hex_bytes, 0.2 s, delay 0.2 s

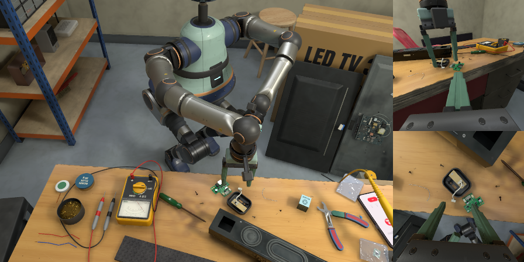R 120 752 482, 0 100 0, -100 0 4, 64. L 124 757 580, -46 23 -86, -88 -1 47, 0. Camera 1521, 0 74 68, 100 0 0

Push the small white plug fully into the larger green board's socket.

7FD7BC80C8017FC8E7342800800800800800800FBA
